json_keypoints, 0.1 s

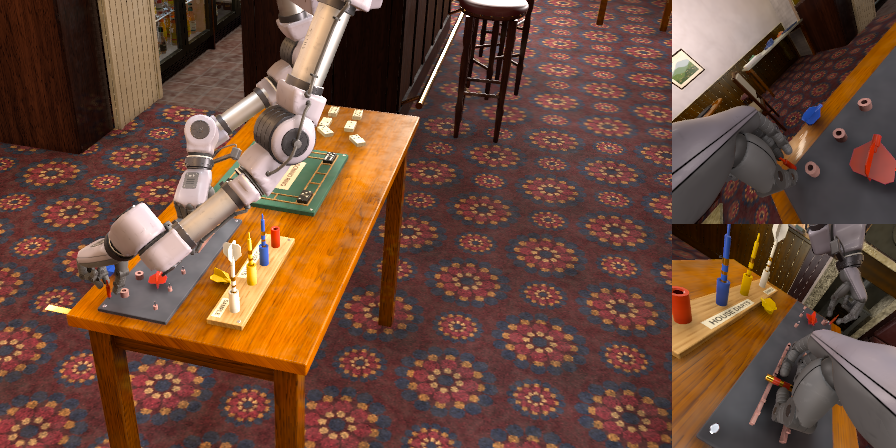R 262 -33 10, -11 8 -99, 64 77 -1, 6, tips 15 31 108, 22 62 110, 5 43 74, -11 40 66, -27 38 60. L 513 133 37, 5 -8 -100, -51 85 -10, 21, tips 15 -29 124, 22 -65 126, 5 -65 125, -11 -40 66, -27 -38 59. Base. Camera 655 1425 940, -38 -76 -52, -90 43 2
{"right": {"points": [275.0, -41.7, 129.1, 253.4, -42.6, 10.4, 270.1, -22.4, 10.1], "thumb": [15.4, 31.2, 108.3], "index": [22.2, 61.7, 109.7], "middle": [5.0, 43.4, 74.2], "ring": [-11.3, 40.2, 66.0], "little": [-27.1, 37.8, 59.7]}, "left": {"points": [506.8, 143.2, 156.3, 502.3, 150.8, 34.9, 523.2, 115.8, 38.9], "thumb": [15.0, -28.8, 124.4], "index": [22.0, -64.8, 125.8], "middle": [5.0, -64.7, 125.3], "ring": [-11.3, -40.4, 65.7], "little": [-27.0, -37.6, 59.3]}, "base": [0.0, 0.0, 0.000]}

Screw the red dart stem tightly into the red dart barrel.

{"right": {"points": [275.0, -41.8, 127.3, 253.1, -42.9, 8.5, 270.2, -22.2, 8.2], "thumb": [15.0, 30.7, 109.0], "index": [22.1, 61.9, 109.7], "middle": [5.0, 43.4, 74.0], "ring": [-11.5, 40.3, 65.5], "little": [-27.2, 37.8, 59.2]}, "left": {"points": [507.2, 142.7, 149.5, 502.8, 150.5, 28.1, 523.8, 115.4, 32.0], "thumb": [15.0, -28.7, 124.4], "index": [21.7, -64.9, 125.8], "middle": [5.0, -64.8, 125.2], "ring": [-11.6, -40.8, 65.3], "little": [-27.5, -38.3, 59.0]}, "base": [-0.1, 0.0, 0.000]}
